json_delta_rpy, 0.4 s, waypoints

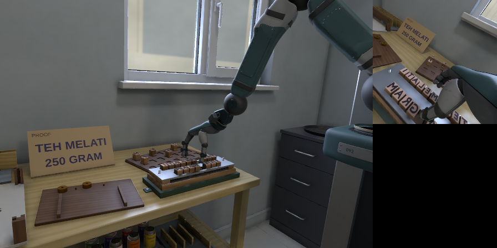R 317 -445 84, 25 4 -97, 15 -99 0, 69, tips 15 4 125, 21 89 126, 4 89 125. Base. Camera 813 213 365, -56 -80 -20, -82 56 5

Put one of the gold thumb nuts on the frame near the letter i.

{"arm": {"position": {"x": 0.0, "y": -0.1, "z": 16.0}, "rotation": {"roll": 0.2, "pitch": 0.0, "yaw": 0.1}, "thumb": {"thumb_x": 0.1, "thumb_y": 0.1, "thumb_z": 0.0}, "index": {"index_x": 0.0, "index_y": -0.8, "index_z": 0.0}, "middle": {"middle_x": 0.0, "middle_y": -0.1, "middle_z": 0.0}}}
